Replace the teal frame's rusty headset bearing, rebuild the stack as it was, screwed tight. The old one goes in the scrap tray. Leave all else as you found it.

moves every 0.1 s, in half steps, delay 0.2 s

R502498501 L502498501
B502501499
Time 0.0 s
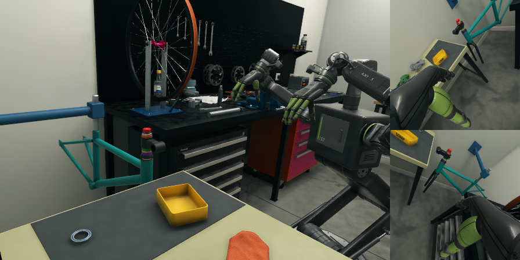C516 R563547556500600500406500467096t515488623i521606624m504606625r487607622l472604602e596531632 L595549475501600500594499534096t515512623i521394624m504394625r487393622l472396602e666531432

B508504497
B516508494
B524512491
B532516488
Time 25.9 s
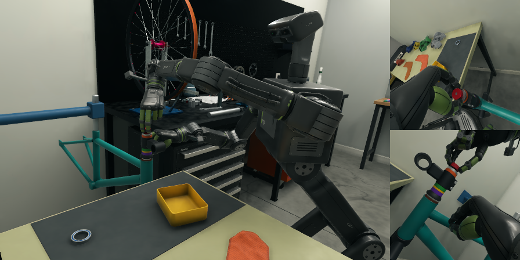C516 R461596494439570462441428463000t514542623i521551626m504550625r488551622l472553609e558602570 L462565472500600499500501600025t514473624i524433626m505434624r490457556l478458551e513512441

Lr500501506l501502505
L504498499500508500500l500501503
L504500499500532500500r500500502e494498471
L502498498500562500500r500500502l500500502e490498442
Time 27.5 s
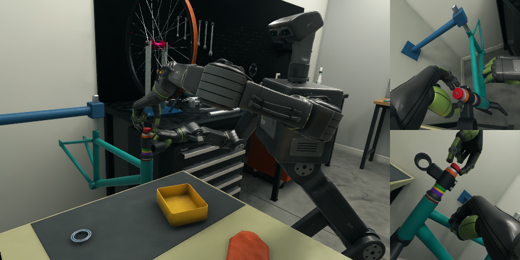C516 R461595494439570462441428463000t514542623i521551626m504550625r488551622l472553609e558602570 L463565471500600499589500454033t515477624i524429625m506430625r490460566l479461560e517515391

L500498500500588500500
L500498498500590500500
L502500498500594500500e472532553
L502498500498600500500
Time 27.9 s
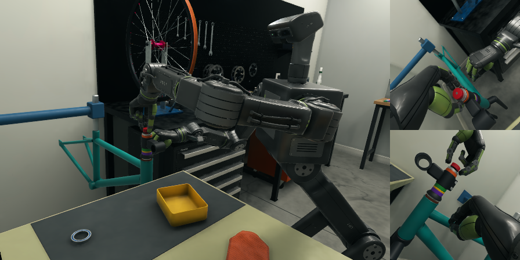C516 R461596494439570462441428463000t514542623i521551626m504550625r488551622l472553609e558602570 L462565471500600499536500407033t515477624i524429625m506430625r490460566l479461560e514526391

L502498500498606502500
L502498500500602500500
L502498500500588500500
L504498501498562502500
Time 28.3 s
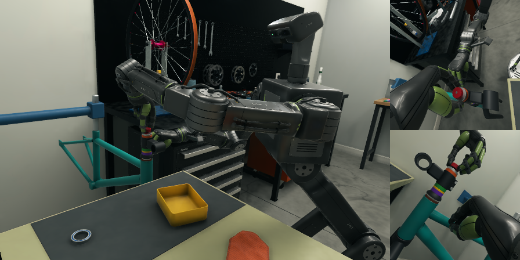C516 R461596494439570462441428463000t514542623i521551626m504550625r488551622l472553609e558602570 L462565471500600500463500407033t515477624i524429625m506430625r490460566l479461560e508529411

L504498499498530502500
hold
hold
hold
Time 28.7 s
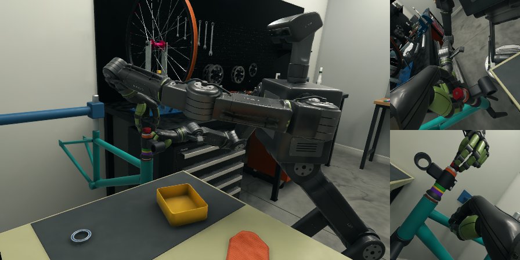C516 R461596495439570462441428463000t514542623i521551626m504550625r488551622l472553609e558602570 L462565472500600501432501427033t515477624i524429625m506430625r490460566l479461560e507528423

hold
L502498498t500495501i500505500m500505500
Lt500491501
Lt500496500i500506500m500505500
